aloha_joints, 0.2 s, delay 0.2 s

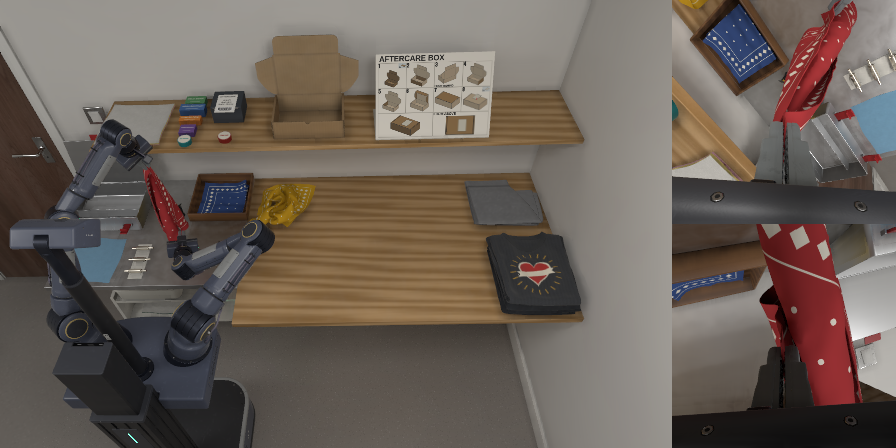R joints 30 58 54 137 10 -71 -57, 491 -49 990, 91 31 -26, -28 95 17, 2. L joints -38 41 15 30 -41 105 83, 528 -1 1318, 38 0 -92, -71 64 -29, 2. Torso joints 518. Base. Camera -740 -713 2449, 66 3 -75, 1 -100 -3
[-0.664, 0.712, 0.254, 0.530, -0.716, 1.827, 1.449, 0.02, 0.520, 1.018, 0.949, 2.387, 0.177, -1.246, -0.995, 0.02, 0.518, 0.000, 0.000, 0.000]

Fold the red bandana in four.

[-0.640, 0.662, 0.290, 0.638, -0.730, 1.779, 1.193, 0.00, 0.716, 0.810, 1.011, 2.384, 0.178, -0.802, -1.066, 0.00, 0.518, 0.000, 0.000, 0.000]
